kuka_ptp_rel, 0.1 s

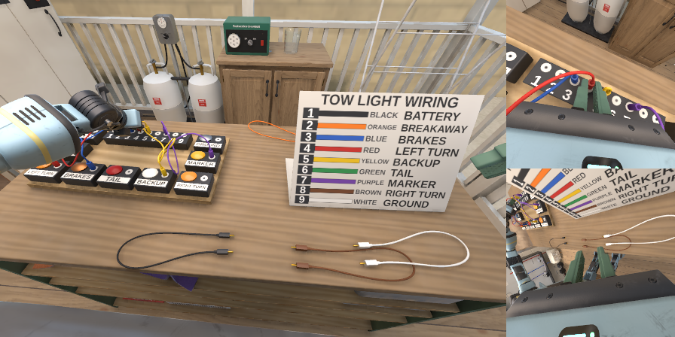R joints 129 81 -86 108 -54 84 -149, 423 -342 1120, 10 58 -81, 3 -82 -58, 26. L joints 101 53 -84 74 -127 48 -133, 714 453 943, 69 16 -71, 22 -98 0, 11. Torso joints 435. Base. Head 5 47. Camera 176 6 1346, 68 6 -73, 8 -100 0

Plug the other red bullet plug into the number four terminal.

L: PTP_REL {A1 -0.28, A2 -0.10, A3 -0.04, A4 -0.16, A5 -0.19, A6 -0.29, A7 0.15}
L: GRIP(0.3)
